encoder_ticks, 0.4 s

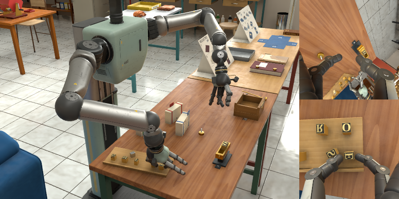R joints 70 64 -90 105 -65 10 114, 436 -257 835, -11 40 -91, 97 26 -1, 24, tips 0 -22 145, 23 103 129, 0 20 147, -23 103 129. L joints 102 55 -110 116 -46 -4 -68, 558 153 976, 33 -41 -85, 70 -50 51, 28, tips 0 23 145, 23 -101 131, 0 -22 147, -23 -101 131. Torso joints 749. Base. Camera 1003 -1197 1714, -49 75 -46, 85 53 -3
2848,2772,1021,3238,1311,2160,3348,24,0,-22,145,23,103,129,0,20,147,-23,103,129,3206,2678,799,3373,1519,2007,1269,28,0,23,145,23,-101,131,0,-22,147,-23,-101,131,749,0,0,2048

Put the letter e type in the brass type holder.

2848,2769,1022,3237,1311,2160,3349,25,0,-22,145,23,103,129,0,20,147,-23,103,129,3206,2678,799,3372,1519,2007,1269,28,0,23,145,23,-103,128,0,-23,147,-23,-103,128,749,0,0,2048
